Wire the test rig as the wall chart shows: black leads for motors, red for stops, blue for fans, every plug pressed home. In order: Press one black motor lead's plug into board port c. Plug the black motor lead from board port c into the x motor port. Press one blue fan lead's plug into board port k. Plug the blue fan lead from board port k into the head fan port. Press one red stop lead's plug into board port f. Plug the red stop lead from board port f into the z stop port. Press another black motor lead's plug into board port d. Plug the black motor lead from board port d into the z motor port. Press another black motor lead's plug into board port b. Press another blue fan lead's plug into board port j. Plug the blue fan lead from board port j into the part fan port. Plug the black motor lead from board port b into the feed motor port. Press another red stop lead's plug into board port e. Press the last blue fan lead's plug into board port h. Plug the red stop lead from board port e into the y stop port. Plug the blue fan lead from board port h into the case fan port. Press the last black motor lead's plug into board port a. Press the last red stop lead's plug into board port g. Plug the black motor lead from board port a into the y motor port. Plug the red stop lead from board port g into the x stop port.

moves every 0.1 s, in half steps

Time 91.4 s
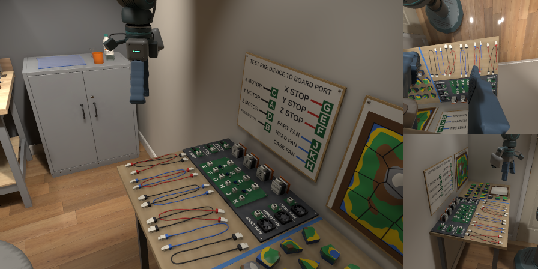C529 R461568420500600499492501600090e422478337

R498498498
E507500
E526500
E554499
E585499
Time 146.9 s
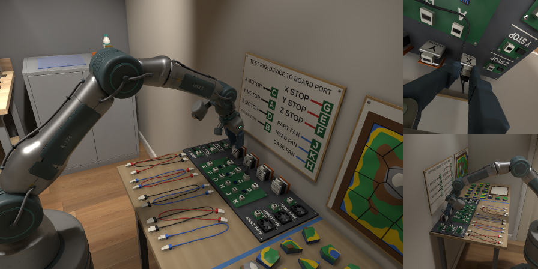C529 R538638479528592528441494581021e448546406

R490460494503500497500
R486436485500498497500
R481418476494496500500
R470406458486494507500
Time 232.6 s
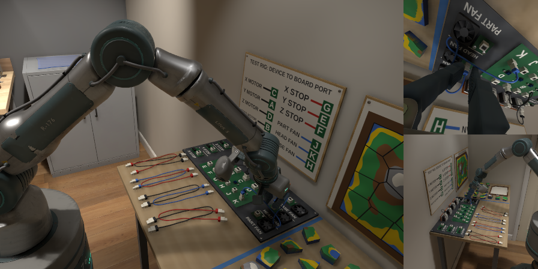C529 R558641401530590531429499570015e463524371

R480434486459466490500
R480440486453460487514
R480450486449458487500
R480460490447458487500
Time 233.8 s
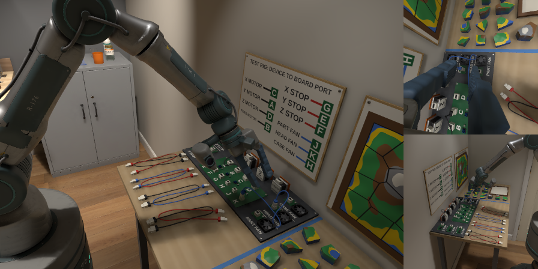C529 R545623397556578473419544461029e442510385

R462508499449456486500
R460512500449458485500
R456518503450458485500
R453522503450456488500
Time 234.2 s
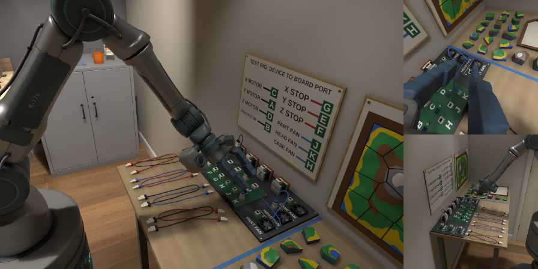C529 R537626398572561468441530426029e440510390

R449528502449456487500
R446534501450458485500
R447542503452460487500
R451544502457462488500
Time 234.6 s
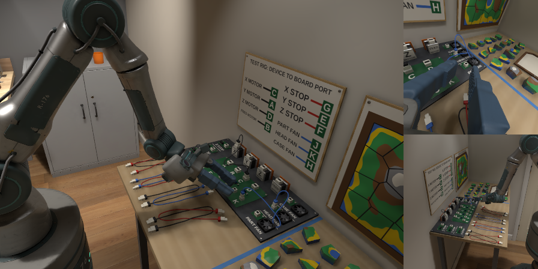C529 R526633398586543474469504405029e443516398

R458544500464468490500
R466544499473476493500
R477540500484488496500
R485532500
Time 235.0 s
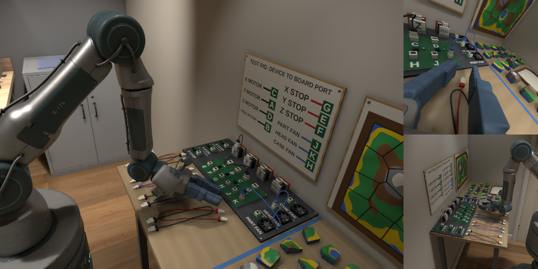C529 R519642399592534482486486402029e452526405

R493520498
R501508496
R503504495
hold
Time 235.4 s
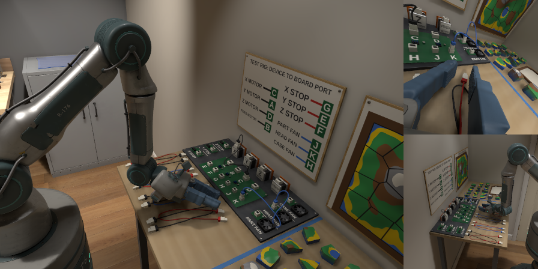C529 R519646399592534482486486402029e454529407

hold
hold
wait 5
R501500496500498502490
R502504493499494504500
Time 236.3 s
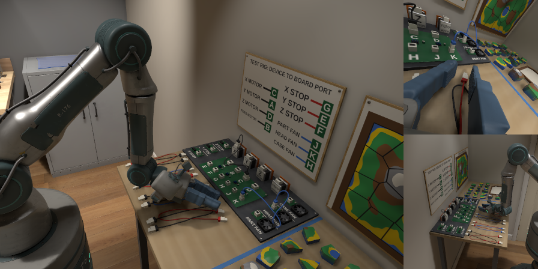C529 R519646399592535482486486402029e454529407

R504506491498492507500
R502506493498494507500
R503508495
R504508499
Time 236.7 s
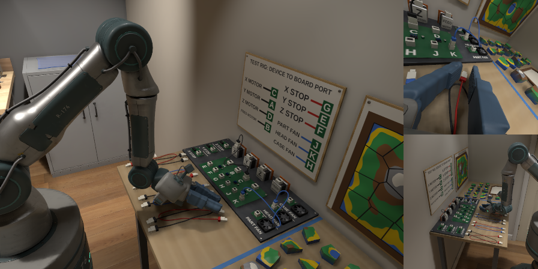C529 R520648398591538485491484402019e455529404

R506508499
R505506497
R503504495
R503504497
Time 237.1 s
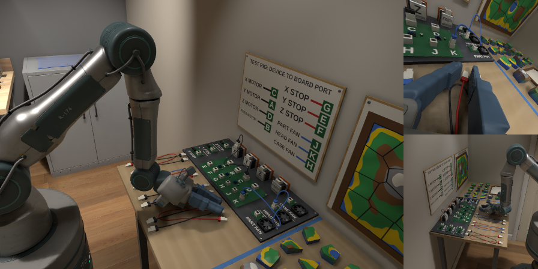C529 R521650397591538485491484402019e457531404

R502504498
R502506498
R498498498
hold
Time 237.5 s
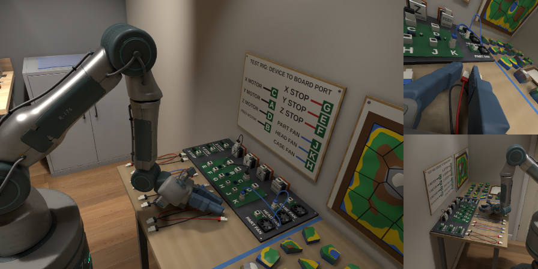C529 R521650398591538485491484402018e458531404

hold
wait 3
R497498497500500500481
hold
R497500497
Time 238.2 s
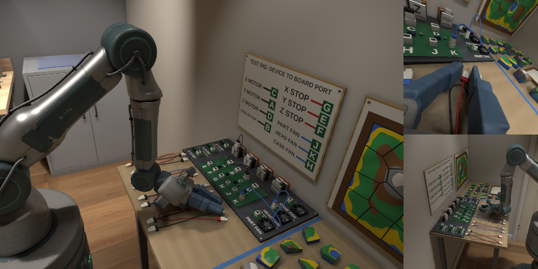C529 R521650397591538485491484402013e457531404

hold
hold
hold
R497488497
R493474495500502500500
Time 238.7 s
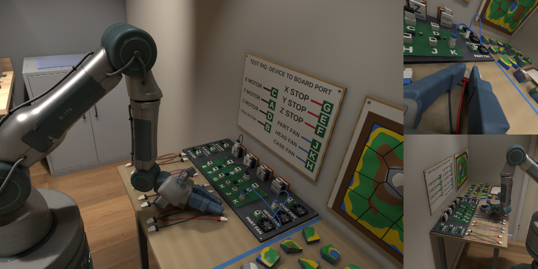C529 R521650397591538485491484402012e457531404

R484454493509508502500
R473438492517516502500
R465430492526526506500
R459432493532534507500
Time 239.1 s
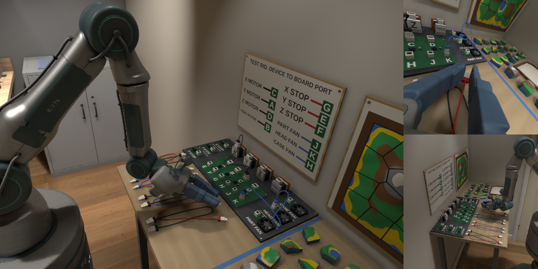C529 R517639396589542480481494402012e446518400

R460438496537538507500
R461448500538538508500
R464456504538538510500
R467462510538538509500
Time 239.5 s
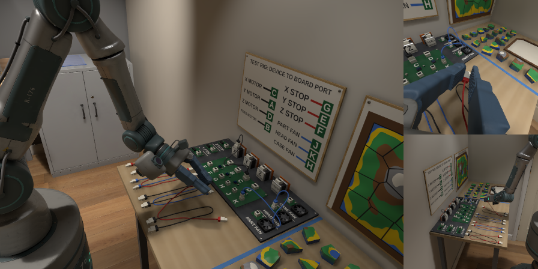C529 R509628396579553469455517412012e429506393

R471468513538538509500
R474474516538538509500
R477478520538538509500
R480482523538538508500
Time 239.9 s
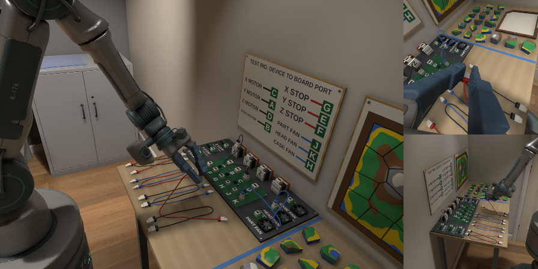C529 R504623400566566466432534435012e420501388

R482486526538538508500
R485490529537538509500
R489494531537536510500
R493498534538536508500
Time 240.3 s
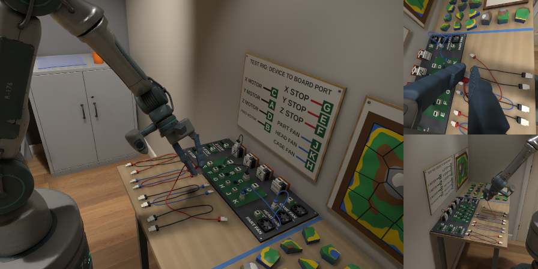C529 R501621405555577467418543463012e418499385

R496500539538538508500
R498502540537538508500
R500506544538536508500
R504510546540536508500
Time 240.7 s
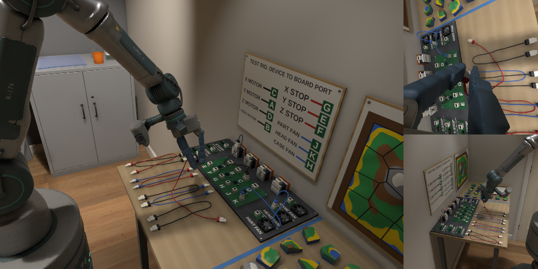C529 R501622415541588477410542502012e420500386

R508512547540538507500
R510516550537538506500
R514518553537536507500
R517520554537536508500
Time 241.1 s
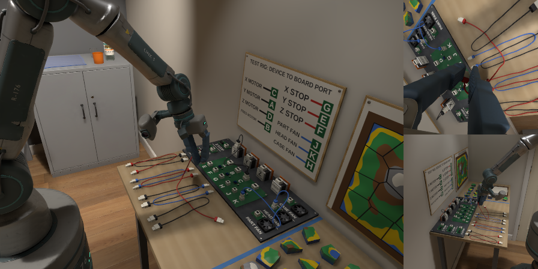C529 R503625426532594492413533537012e425502388

R521524556540536507500
R524528558539536507500
R528530557538536505500
R531534557536534506500
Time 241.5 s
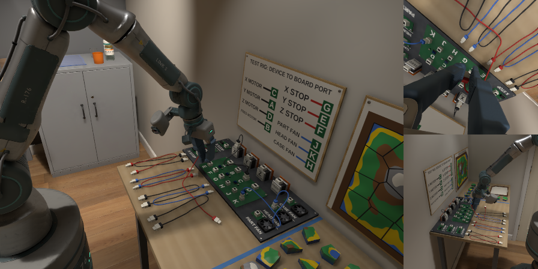C529 R508631438527596509426514566012e432506391

R529536551533528505500
R526536543526522504500
R520532530516514502500
R515528520
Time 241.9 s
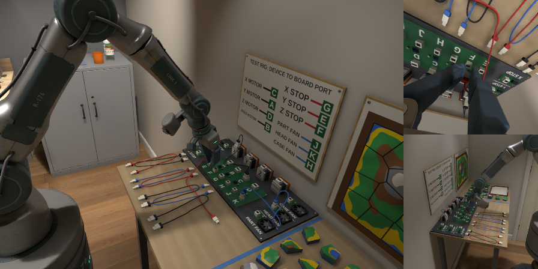C529 R514639447526594522438499579012e440512395

R508520509
R502512501
R498506496
R497504497
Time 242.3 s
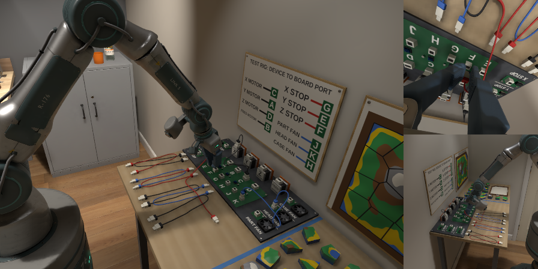C529 R516643449526594522438499579012e443514397

hold
R498500499
hold
hold
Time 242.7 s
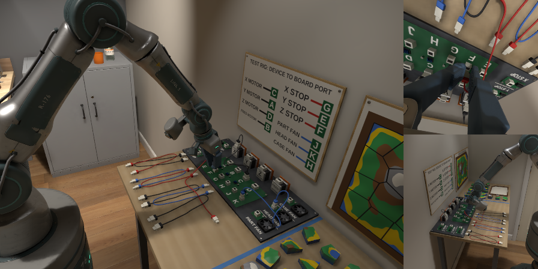C529 R516644449526594522438499579012e443515397

hold
R495500496506498499500
R494502495508496499500
R495504493507498498500
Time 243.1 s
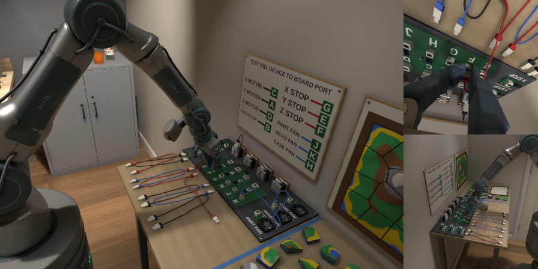C529 R515644448526593526437496578012e443515396

R498504496
R497504497
R499504499
R499504499
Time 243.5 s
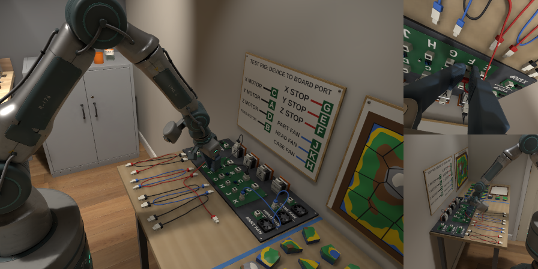C529 R515646448527593526437496578012e444515396

R499504499
R499506499
R499508499
hold
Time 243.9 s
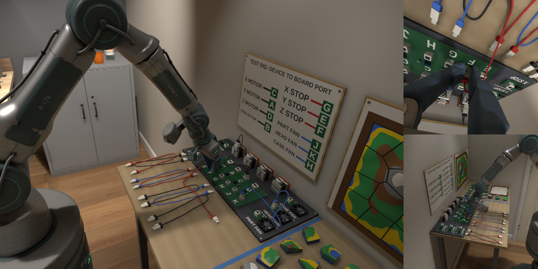C529 R515646448527592526437496578012e444515397

hold
R499512499
R499520499497500503500
R499526499
R499530499498500506500
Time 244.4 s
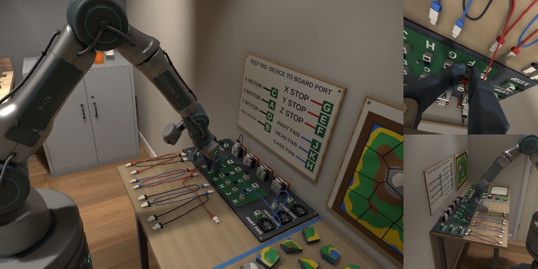C529 R515648448527593526437497578012e445516397

R499526499
R499528499
hold
R499528499497500506500
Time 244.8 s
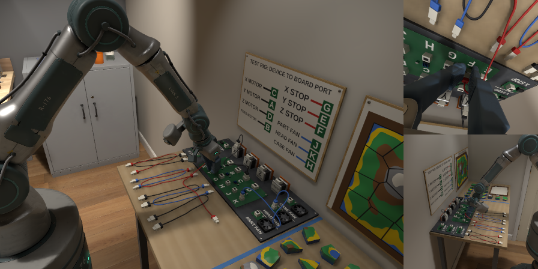C529 R515648448527593526437497578012e445517397

hold
hold
R497512497497500503500
R497498497
